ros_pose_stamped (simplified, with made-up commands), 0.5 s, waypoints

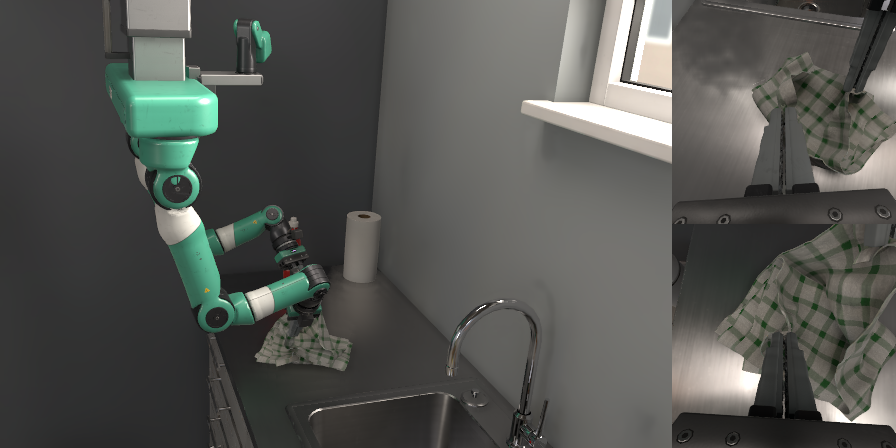R 318 -63 80, 2 56 -83, 100 -3 0, 2. L 392 28 132, 25 -67 -70, -94 -33 -2, 2. Base. Camera -206 -1559 927, 36 87 -33, 93 -37 6
right_pose: {position: {x: 0.3183, y: -0.0633, z: 0.0796}, orientation: {x: -0.687, y: -0.665, z: -0.210, w: 0.204}}
right_gripper: {position: 0.0018}
left_pose: {position: {x: 0.3922, y: 0.0280, z: 0.1316}, orientation: {x: 0.750, y: -0.537, z: 0.322, w: 0.215}}
left_gripper: {position: 0.0021}
base: {forward: 0.0000, left: 0.0000, turn_left: 0.000}

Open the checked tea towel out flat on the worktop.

right_pose: {position: {x: 0.3171, y: -0.0639, z: 0.0792}, orientation: {x: -0.688, y: -0.665, z: -0.209, w: 0.204}}
right_gripper: {position: 0.0010}
left_pose: {position: {x: 0.3910, y: 0.0274, z: 0.1313}, orientation: {x: 0.749, y: -0.537, z: 0.322, w: 0.215}}
left_gripper: {position: 0.0000}
base: {forward: 0.0026, left: 0.0022, turn_left: -0.010}
